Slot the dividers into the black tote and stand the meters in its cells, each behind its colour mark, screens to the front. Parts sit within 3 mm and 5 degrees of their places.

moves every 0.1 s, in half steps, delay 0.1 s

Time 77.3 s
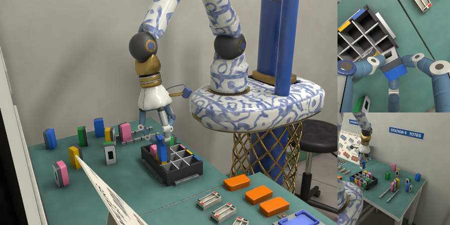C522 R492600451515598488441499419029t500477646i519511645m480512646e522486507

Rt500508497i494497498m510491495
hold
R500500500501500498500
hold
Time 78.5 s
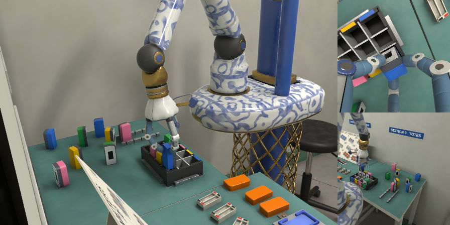C522 R495609452514599491448500414030t500477646i519511645m480511646e520489503

R500544500
R500536500i490494495
R500522500t500509496i492495496m511491494
R502512501t500503499i497498499m504497498
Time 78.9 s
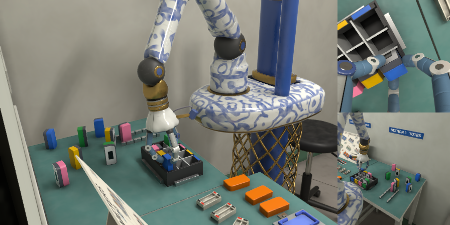C522 R494617452514599491448500414030t500477646i519511645m480511646e517493500

R500506500t500499500i501500500m500501500
Rt500499500i501501500m499501500
Rt500498500i502501500m498501500
Rt500498500i502501500m498501500
Rt500497500i503502500m497501500
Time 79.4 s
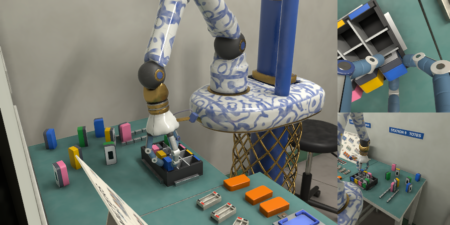C522 R494619452514599491448499414034t500475646i521512645m478513646e516494499

hold
R500496500t500498500i502502501m498501500
R500480500t500498500i502501501
R500464500i502501501m499501500
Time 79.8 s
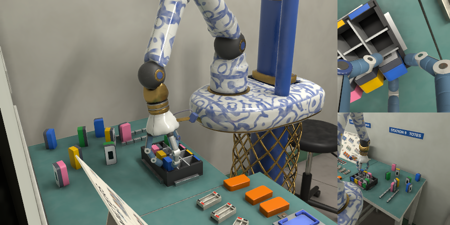C522 R494619452514599491448499414039t500472646i524513645m475514646e516494499

R496462501499498502500
R487470500499494502500t500497500i503502500m498502500
R458484499499482504500
R429494500498470508500m498501500
